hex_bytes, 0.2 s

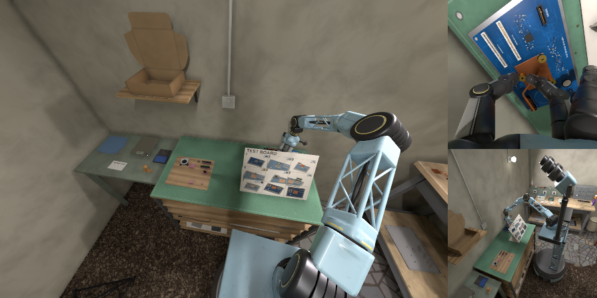R 473 855 753, -1 100 0, -64 0 -77, 12, tips 0 -18 176, 30 118 163, 0 17 178, -30 118 163. Base. Head 15 48. Camera 1741, 0 74 67, 100 0 0

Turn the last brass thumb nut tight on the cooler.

8007FC8037F780FC50FFF8008008008007E180D8008008008007C0834800800800800800
